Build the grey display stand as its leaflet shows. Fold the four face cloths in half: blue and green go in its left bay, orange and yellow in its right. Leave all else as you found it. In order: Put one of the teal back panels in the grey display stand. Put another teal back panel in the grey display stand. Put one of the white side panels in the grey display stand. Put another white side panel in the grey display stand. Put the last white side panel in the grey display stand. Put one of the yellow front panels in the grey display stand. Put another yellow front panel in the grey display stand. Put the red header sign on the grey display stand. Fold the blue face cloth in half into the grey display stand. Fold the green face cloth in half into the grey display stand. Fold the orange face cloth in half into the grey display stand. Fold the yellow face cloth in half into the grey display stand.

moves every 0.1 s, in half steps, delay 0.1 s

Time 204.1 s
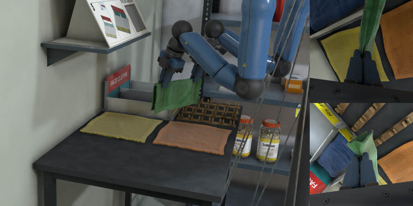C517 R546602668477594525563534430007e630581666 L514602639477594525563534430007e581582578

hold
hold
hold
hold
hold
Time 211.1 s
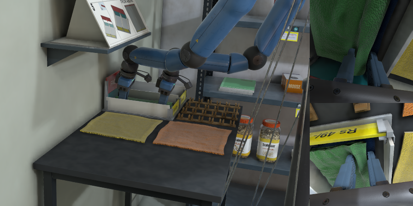C517 R514634674481597516475511404026e605575667 L472634685485596525475520405026e539565617

R503458497488498517532 L503456497481498515532
R514452502490498518500 L513450499481498520500
R526450508496496515500 L525450502485496520500
R545460508499488512500 L543460493490488516500
R564470506501482506500 L559470480494480511500
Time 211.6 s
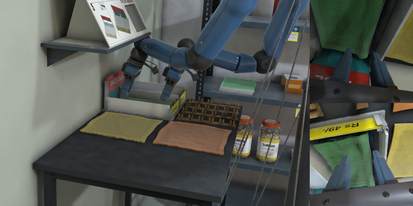C517 R518622674467594508477500403050e615578668 L476622685469595510477503403043e545567618

R567482502501476502500 L561482465499476503500
R559490499501472497500 L556490459503474497500
R552498498502472495500 L549498458503472492500
R547500501502474495500 L546500457502472490500
R544500500502472495500 L546500457502472490500
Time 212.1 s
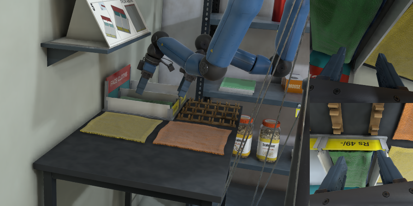C517 R535619675466594501501501400058e631581669 L491619675468595502501503400058e556574610

R541498499502472495500 L546502457502472490500
R541500494503472492500 L546502452505472491500
R538502491505472491500 L546502451505472491500
R535506490505474491500 L545504449505472491500
R532506488504474489500 L545506449505474491500
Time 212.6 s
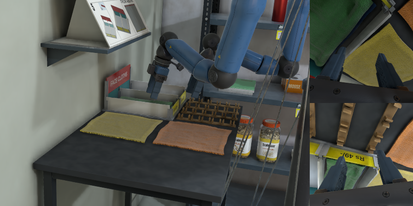C517 R546619674473596495528503404058e639582668 L504619662476597499528506404058e563579600

R529508487506474489500 L544508447505474491500
R528508485508474490500 L542510448505474491500
R527508483507472490500 L544510447505474491500
R525510482507472490500 L546510446505472491500
R522512481507474490500 L546512446505472491500
